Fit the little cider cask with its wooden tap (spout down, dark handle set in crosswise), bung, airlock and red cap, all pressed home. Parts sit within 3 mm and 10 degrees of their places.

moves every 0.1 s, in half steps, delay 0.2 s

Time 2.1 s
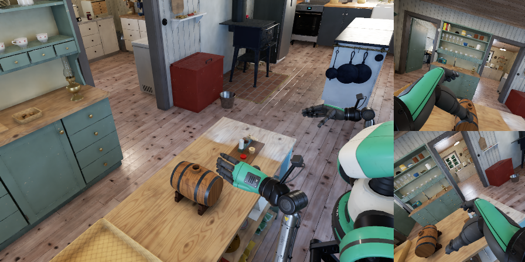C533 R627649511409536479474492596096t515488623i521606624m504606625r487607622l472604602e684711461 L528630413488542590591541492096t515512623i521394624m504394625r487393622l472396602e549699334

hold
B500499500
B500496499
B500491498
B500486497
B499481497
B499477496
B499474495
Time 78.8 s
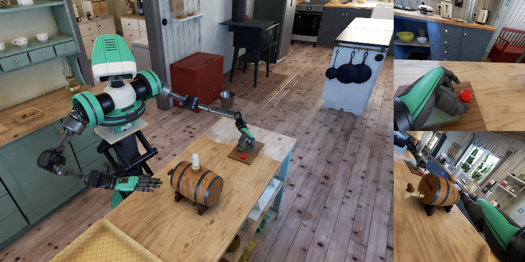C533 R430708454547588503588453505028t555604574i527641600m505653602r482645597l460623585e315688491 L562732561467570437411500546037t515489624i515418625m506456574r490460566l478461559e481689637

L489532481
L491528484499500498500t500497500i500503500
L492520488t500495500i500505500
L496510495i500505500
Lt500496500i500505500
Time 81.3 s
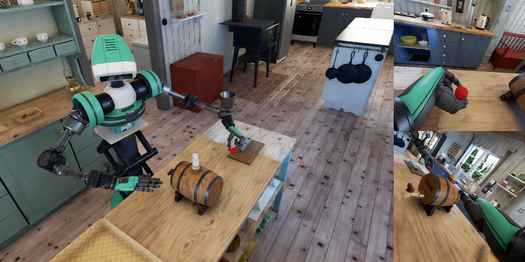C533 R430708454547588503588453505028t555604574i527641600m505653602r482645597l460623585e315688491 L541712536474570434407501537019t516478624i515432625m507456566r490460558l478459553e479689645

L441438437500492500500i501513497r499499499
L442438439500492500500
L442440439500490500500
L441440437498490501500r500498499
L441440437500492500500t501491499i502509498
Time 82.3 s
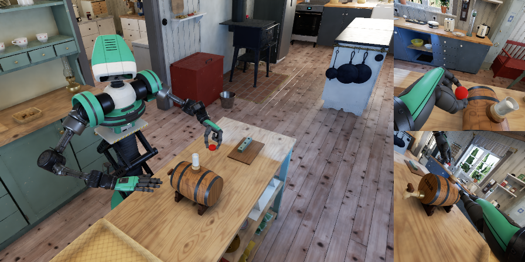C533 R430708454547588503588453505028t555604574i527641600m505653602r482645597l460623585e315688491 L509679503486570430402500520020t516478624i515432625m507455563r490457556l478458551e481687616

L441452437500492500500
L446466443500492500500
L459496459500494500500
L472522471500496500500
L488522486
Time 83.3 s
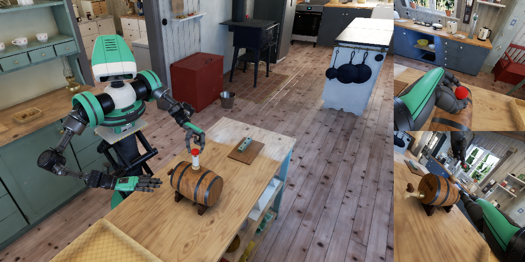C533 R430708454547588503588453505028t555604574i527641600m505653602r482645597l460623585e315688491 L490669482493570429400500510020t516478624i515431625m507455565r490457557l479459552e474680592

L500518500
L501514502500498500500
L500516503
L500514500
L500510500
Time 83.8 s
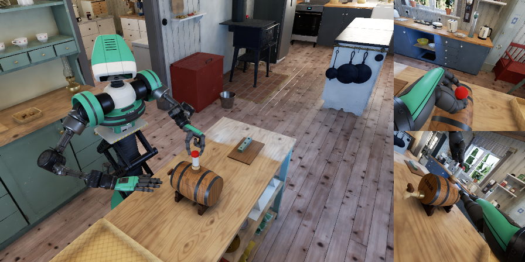C533 R430708454547588503588453505028t555604574i527641600m505653602r482645597l460623585e315687492 L490673482493570429400499509020t516478624i515431625m507455565r490457557l479459552e474681593

hold
hold
Lt501492499i501508498
L500500500t501494499i501506499
L500498500t500498500i500502500
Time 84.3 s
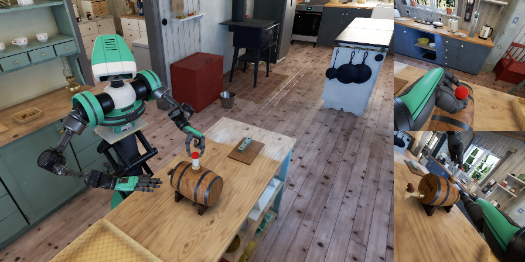C533 R430708454547588503588453505028t555604574i527641600m505653602r482645597l460623585e315687492 L490674482493570429400499509020t516478624i515431625m507455565r490457557l479459552e474682593

L500494500t500501500i500499500
L500492500t500502500i500499500
L500490500t500502500i500498500
L497480500503500500500t500502500i500497500
L497470500504502499500t499496500i500504500m500501510r500502509l500502508
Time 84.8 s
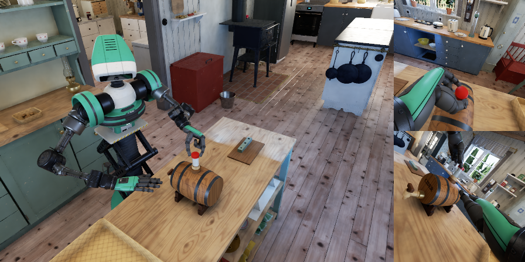C533 R430708454547588503588453505028t555604574i527641600m505653602r482645597l460623585e315687492 L490674482493570429400499509023t516480624i515430626m507455565r490457557l479459552e474682593

L497470500506502498500t499490500i500506500
L498478501507500499500t499488500
L500490500t500493500i500506500
L500500500503500500500t500496500i500505500
L500504500503500500500t500500499i500502500
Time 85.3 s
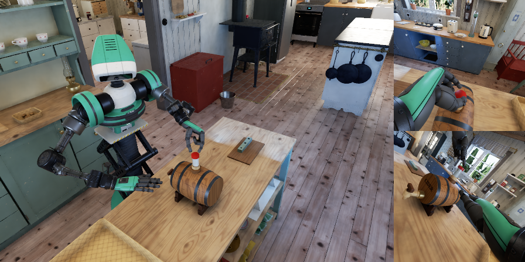C533 R430708454547588503588453505028t555604574i527641600m505653602r482645597l460623585e315687492 L490668482493574433400500509011t515471624i515434626m507456574r490459566l478461560e474677590

L500502500503500500500t500494498i501507498m500500499r500500499l500500499
L500504500504500499500t500499500i500501500m500501500r500501500l501500500
L500504500t500499500i500504499
L500502500502500499500t500495499i501507498m500500498r500500498l500500498
L500502500503500500500t501488497i502513496m500500497r500500497l500500497
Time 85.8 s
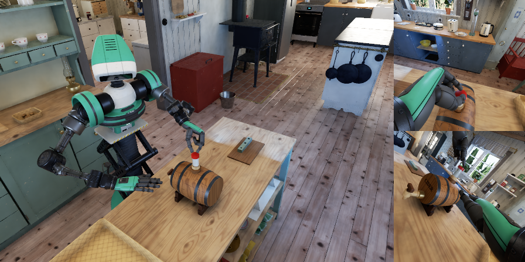C533 R430708454547588503588453505028t555604574i527641600m505653602r482645597l460623585e315687492 L490669482494576435400500509004t515467624i516440625m507456574r490460566l479461559e474677589

L500504500504500499500t501489497m500500497r500500497l501500497
L499504498t500505502i499491502m499500502r500500502l500500502
L499508498503500500500r500500502l500500502
L500512500m500500502r500500502
L498520501i499497501r500500501l500500501
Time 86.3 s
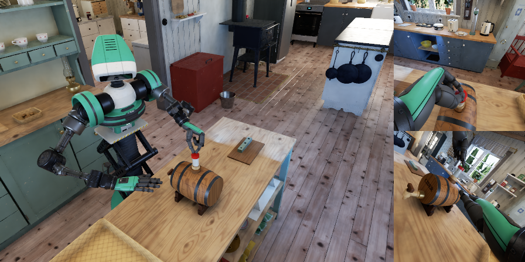C533 R430708454547588503588453505028t555604574i527641600m505653602r482645597l460623585e315687492 L490670482494577437400500509000t515463623i516445624m506457573r490460564l479461558e473676589

L498530501
L500540500t498503501i499498501
L500548497t497504501e502514511
L500548497t495505501e502512509
L502548496i498498501
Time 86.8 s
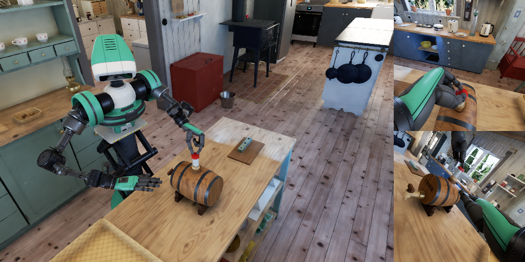C533 R429708455547588503588452505028t555604574i527641600m505653602r482645597l460623585e315687492 L490671482495576435400502509001t518464624i517440625m506457574r490460566l478461560e473678590

Lt493506501
Lt492507501i497497501
L500544494t492510501i497494501
L500520494t491517501i495486501
L501494502507500505500t490513501i495491501
L505476525498500504500t494515500i494485500
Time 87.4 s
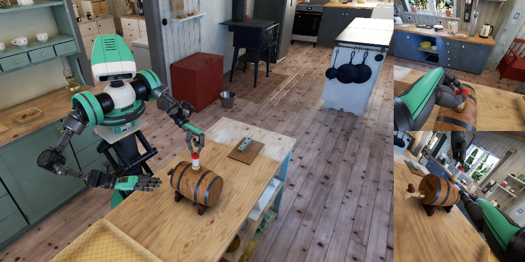C533 R429708455547588503588452505028t555604574i527641600m505653602r482645597l460623585e315688492 L490671483496576435400502509001t518465624i517441625m506457574r490460566l478461560e474678590

L508466556489500502500t503507499i496481499
L508480586481500503500t505509500i500487499
L508504601479500503500t504511500i501489500e522554602
L509516603476500502500t502512500i502491500e515556619
L510518597476500502500i501494500e505550620
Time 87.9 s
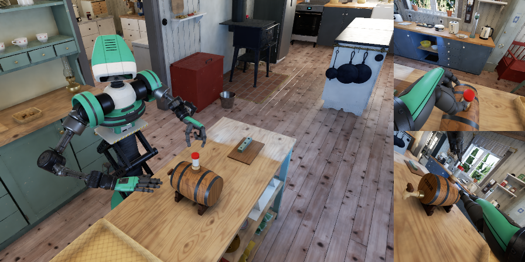C533 R430708454547588503588453505028t555604574i527641600m505653602r482645597l460623585e315688491 L491666493494572431400500509031t513484624i513419625m507457574r490460566l478461560e477681598

L508516580481500503500
L504512560486502502500
L500506531
L501502510
hold
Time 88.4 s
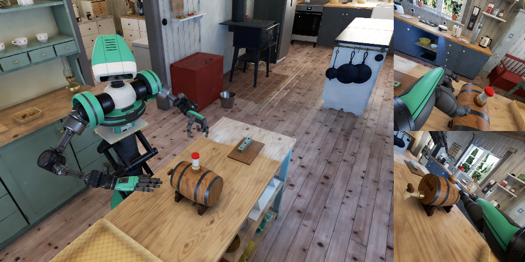C533 R430708455547588503588453505028t555604574i527641600m505653602r482645597l460623585e315688491 L493670515492557418400500510046t515495624i515411625m506457574r490460566l478461560e479693626

hold
hold
hold
hold
hold
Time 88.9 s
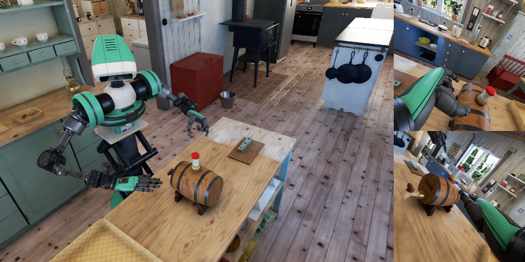C533 R430708454547588503588453505028t555604574i527641600m505653602r482645597l460623585e315688491 L493670517492557418401500510047t515495624i515411625m506457574r490460566l478461560e479693628

hold
hold
hold
hold
hold
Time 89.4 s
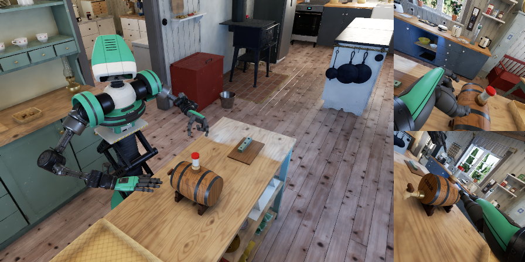C533 R430708454547588503588453505028t555604574i527641600m505653602r482645597l460623585e315688491 L493670517492557418401500510047t515495624i515411625m506457574r490460566l478461560e479693628

done
